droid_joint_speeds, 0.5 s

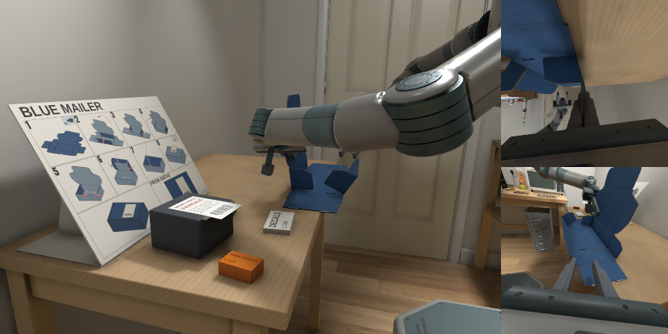R joints 59 72 -102 116 -12 17 -116, 472 -209 813, 29 86 -42, 95 -32 0, 40. L joints 54 43 -68 85 -52 55 -75, 623 88 856, -4 -91 -42, 100 -1 -7, 3. Torso joints 687. Base. Camera 441 1036 1055, 30 -92 -24, -95 -31 0

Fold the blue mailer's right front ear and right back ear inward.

[-0.08, -0.21, 0.03, -0.02, -0.02, -0.17, 0.00, 0.14, 0.00, 0.00, 0.00, 0.00, 0.00, 0.00, 0.00, 1.00, 0.000, 0.000, 0.000, 0.000]
